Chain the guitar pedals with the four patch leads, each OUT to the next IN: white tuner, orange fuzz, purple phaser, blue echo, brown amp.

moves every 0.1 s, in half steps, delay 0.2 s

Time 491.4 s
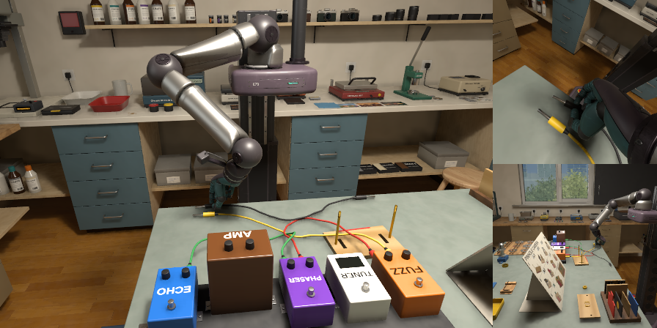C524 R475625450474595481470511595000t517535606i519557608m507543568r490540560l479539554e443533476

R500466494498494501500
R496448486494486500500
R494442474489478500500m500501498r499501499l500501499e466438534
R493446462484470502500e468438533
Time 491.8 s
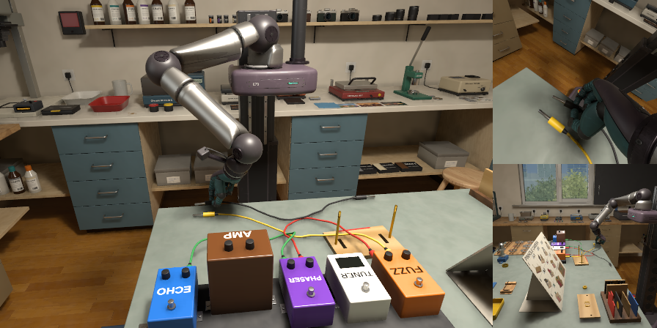C524 R475621450474594480468511594000t517535606i519557608m507543565r491541558l479540552e442531476

R490456450480466504500
R487468443480462504500m500501499r500501499l500501499
R485476437480460504500
R486484434482458503500
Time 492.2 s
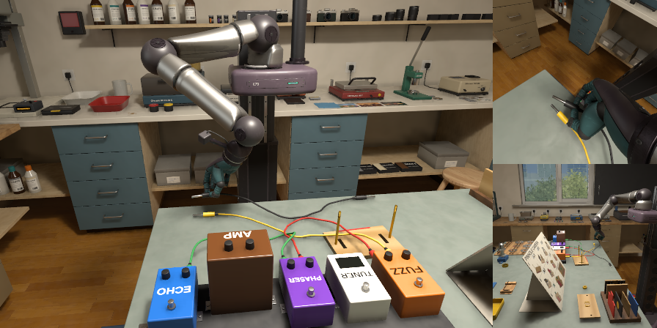C524 R473612443477592467452519586000t517535606i519557608m507544563r490541557l478541551e440523477

R484490431484456504500
R483496427488456503500e481456527
R482502425490454502500
R481504423494454500500
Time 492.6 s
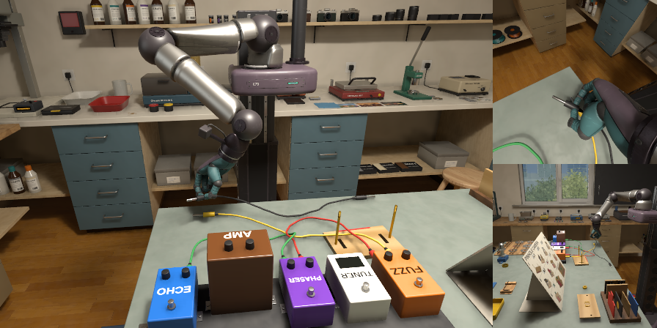C524 R471609432486587453432526569001t517535606i519557608m507545562r490542556l478542551e440516476

R480506422498454501500
R480506422502454499500
R480508422504456498500
R481508423507456495500e484464528
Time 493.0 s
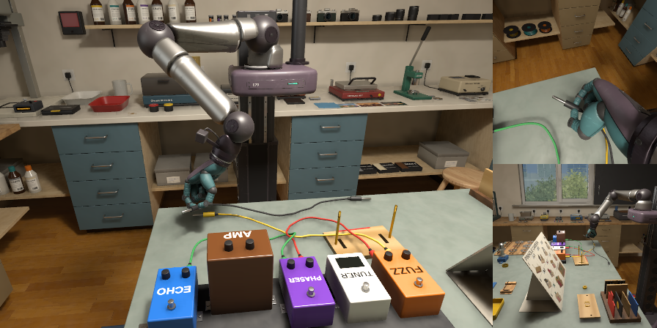C524 R468609420499586448417528548001t517535606i519557608m507545562r490542556l478542551e440512475

R480506422510456494500e484466528
R481506423512456493500
R480506422514456492500
R480508422513458490500
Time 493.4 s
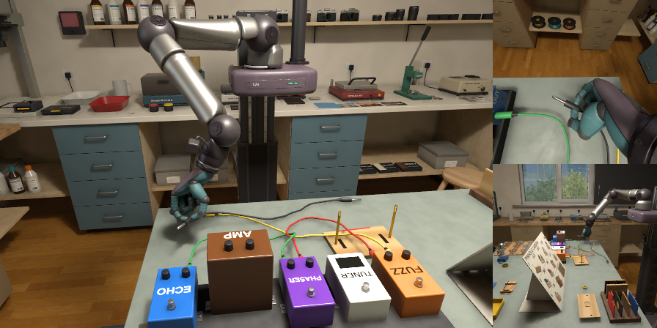C524 R465610406516588455407529523001t517535606i519557608m507545562r490542556l478542551e441508474

R480512420515460489500
R481520419512462488500
R482528421511466491500
R485532433506472493500
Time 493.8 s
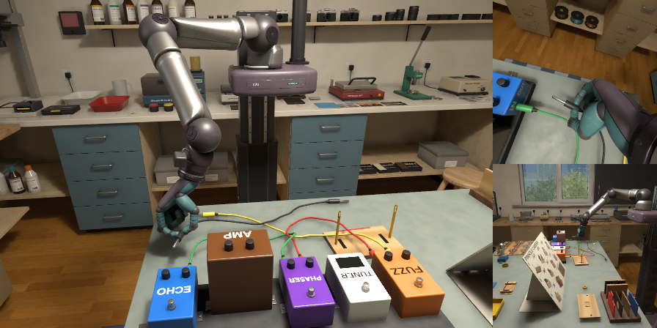C524 R463611395529590467406533506001t517535606i519557608m507545562r490542556l478542551e443508471

R487528447503480497500
R492520466501488497500
hold
hold
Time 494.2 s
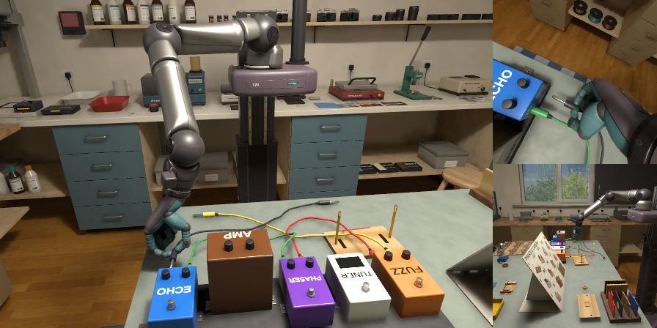C524 R461616386538589476407537493001t517535606i519557608m507545562r490542556l478542551e446513467

R501502491
hold
hold
hold
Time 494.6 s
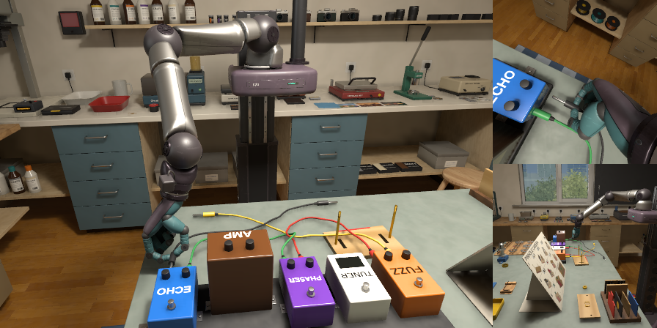C524 R461616385538589476408537491001t517535606i519557608m507545562r490542556l478542551e447514466

Rt505523485i506477481r500501499
hold
hold
hold
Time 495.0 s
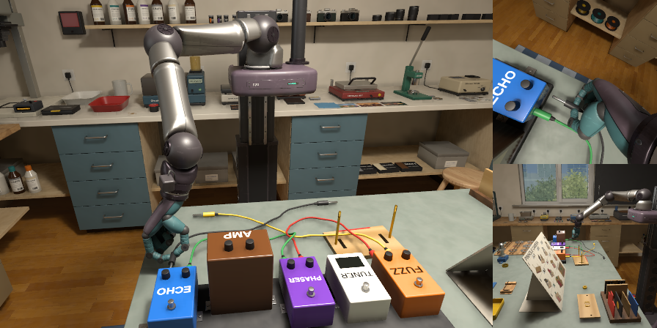C524 R461616384538589476408537491001t518535606i518557608m507545562r490543556l478542551e447514466

hold
hold
hold
hold
hold
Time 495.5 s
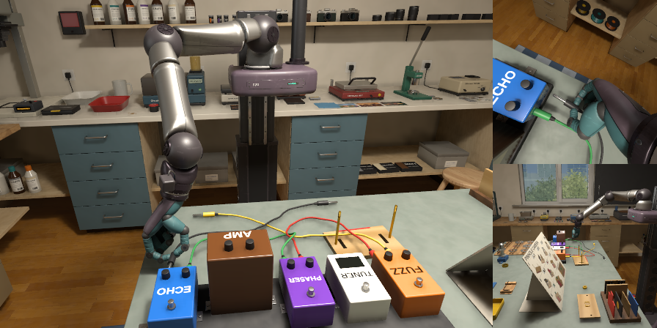C524 R461616384538589476408537491001t519535606i518557608m507545562r490543556l478542551e447514466

R499504492
R499504487500494500500e470478532
R500502485500488500500
R499502481500484500500
R498502479501484502500
R500504478501486502500
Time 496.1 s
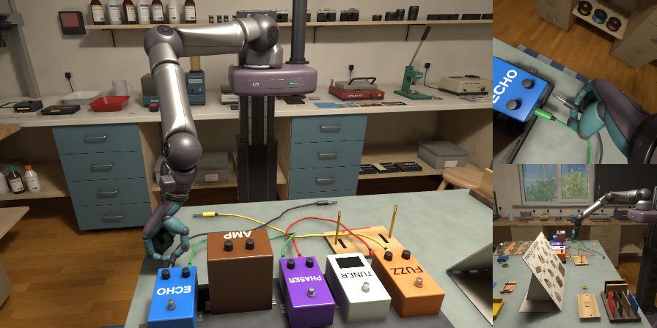C524 R461616384539589477408537489001t519535606i518557608m507545562r490543556l478542551e447515466

R502504478
R500504478
R500504478
R500504478
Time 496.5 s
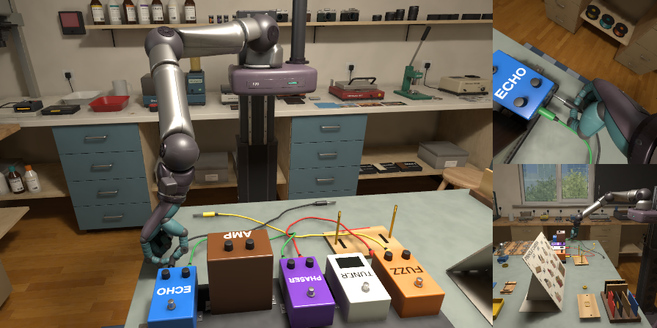C524 R461616382540590481409537481001t519535606i518557608m507545562r490543556l478542551e447516465

R500502478
hold
R499502487
hold
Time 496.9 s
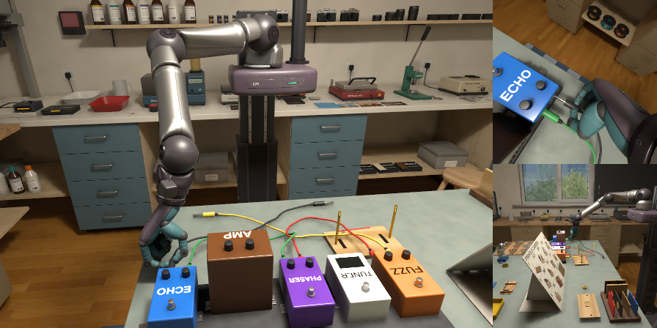C524 R461616379540590481409537481001t519535606i518557608m507545562r490543556l478542551e449517464

hold
R500502485
R501502476
R503500471
R503500466
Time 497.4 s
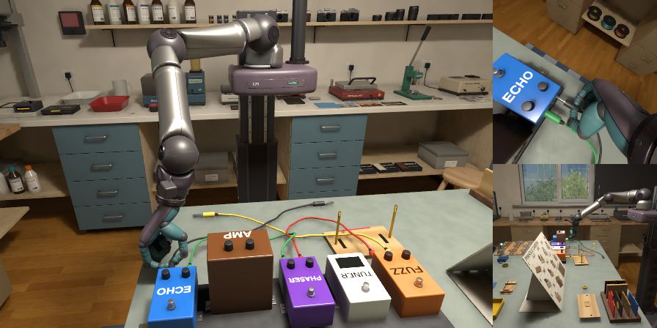C524 R461616378540590481409537481001t519535606i518557608m507545562r490543556l478542551e449517463

R504500464
R504502462
R505500459
R505500455t504524484i506477482
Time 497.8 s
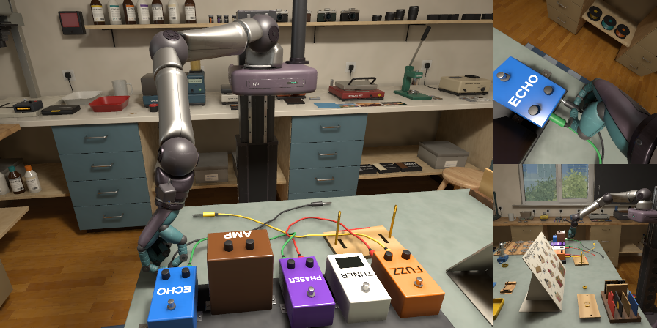C524 R462616376540590481409537481001t518535606i518557608m507545562r490543556l478542551e451518461

R504502462
hold
hold
hold
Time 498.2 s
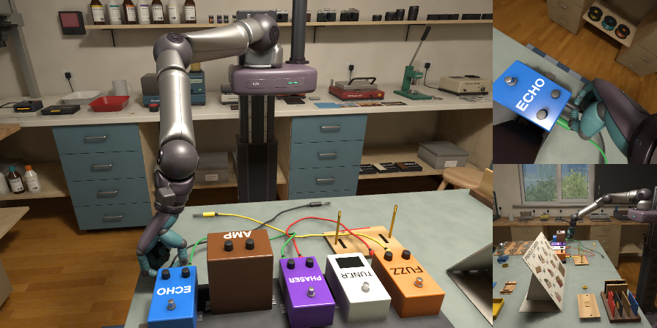C524 R462616373540590481409537482001t516535605i518557608m507545562r490543556l478542551e454520459

R501502482
R500502489
R498502494
R498502501
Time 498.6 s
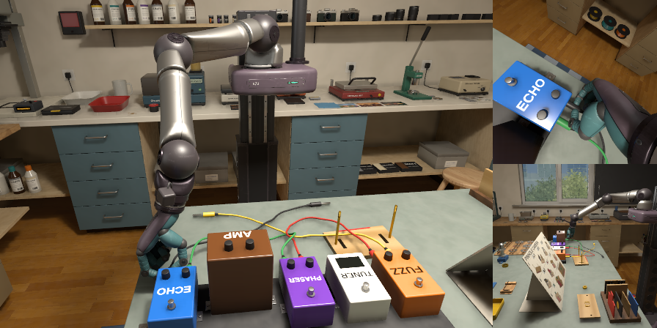C524 R462616373540590481409537482001t516535605i518557608m507545562r490543556l478542551e454520459

hold
hold
hold
hold
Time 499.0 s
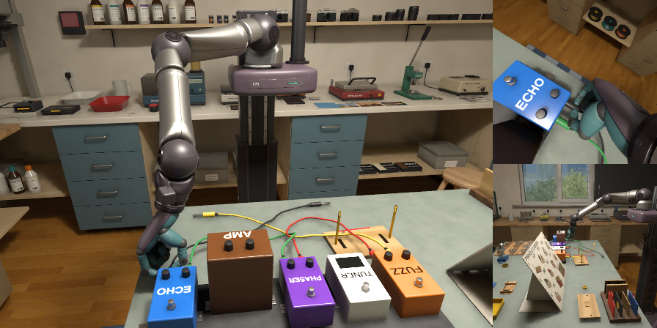C524 R462616373540590481409537481001t518535606i518557608m507545562r490543556l478542551e453519460

R500504494t501513493i503487492
Rt499500500i500499500
R499504492t500498500i500502500
R499502492t500496501i500504500
R496490495t499492500i499508499m500499503r500499502l500499501
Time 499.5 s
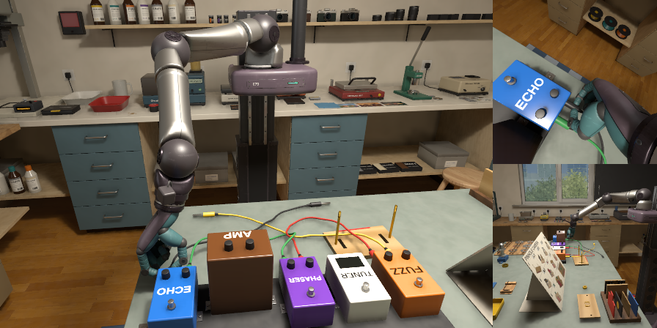C524 R462616373540590481409537481002t518535606i518557608m507545562r490543556l478542551e453519460

R494472502500498500500t499492500i499509499m500499506r500498506l501497503
R500458522494492502500t500497500i499505500r500499504l500498504e438430565
R512454540489482505500i500501500m500500506r500497504l501499506
R528462558484474509500i500499500m500500506r500499505l500499505
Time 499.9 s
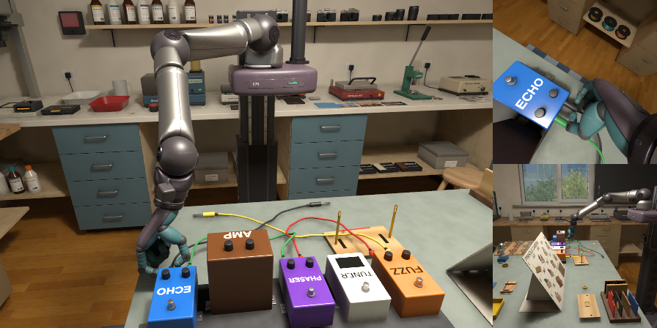C524 R462614374540590481409537481013t517527606i517565608m507544565r490542558l478541552e452517461

R540474566480468510500t500501500
R552486567479466511500m499500503r500501503l500500502e442438589
R558492567477464512500r500500502e443458593
R565496562477464512500m500500501l501500501e448482589
